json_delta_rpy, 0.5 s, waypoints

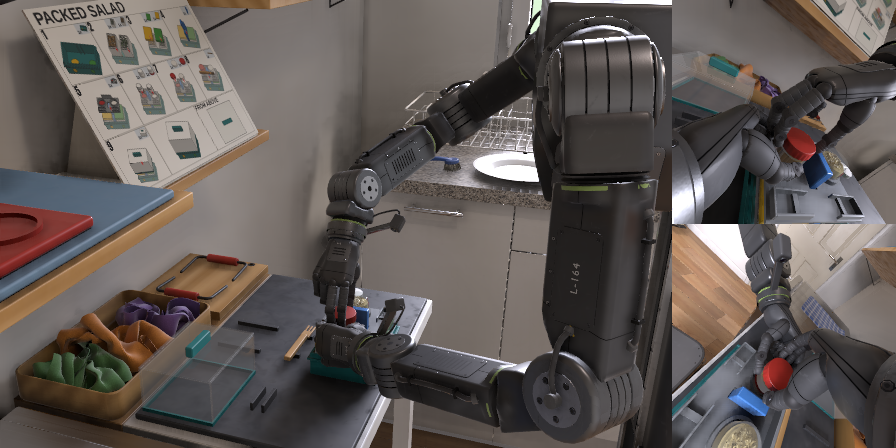R 390 -62 116, 0 -1 -100, 7 100 -1, 49, tips 13 9 104, 20 70 105, 5 72 105, -8 34 53, -19 33 48. L 392 -55 93, 11 -95 -31, -99 -11 1, 21, tips 14 -15 104, 14 -60 106, 5 -38 53, -9 -35 47, -18 -35 43. Base. Camera 160 960 684, 22 -90 -37, -97 -23 1

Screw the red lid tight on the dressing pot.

{"right": {"position": {"x": 1.3, "y": 0.7, "z": 1.0}, "rotation": {"roll": 1.1, "pitch": 0.1, "yaw": 61.3}, "grip": 0.62, "thumb": {"thumb_x": -0.3, "thumb_y": -1.1, "thumb_z": 0.0}, "index": {"index_x": 0.0, "index_y": 0.7, "index_z": 0.0}, "middle": {"middle_x": -0.2, "middle_y": -1.0, "middle_z": 0.0}, "ring": {"ring_x": 0.0, "ring_y": -0.2, "ring_z": 1.5}, "little": {"little_x": 1.1, "little_y": -0.1, "little_z": 0.9}}, "left": {"position": {"x": -0.1, "y": 0.1, "z": 0.0}, "grip": 0.07, "thumb": {"thumb_x": 2.1, "thumb_y": -21.7, "thumb_z": -5.6}, "index": {"index_x": 1.8, "index_y": 20.4, "index_z": -6.2}, "middle": {"middle_x": 0.0, "middle_y": 0.0, "middle_z": -0.1}, "ring": {"ring_x": 0.3, "ring_y": 0.3, "ring_z": 0.2}, "little": {"little_x": 0.5, "little_y": 0.5, "little_z": 0.4}}, "base": {"forward": 0.0, "left": -0.1, "turn_left": 0.0}}
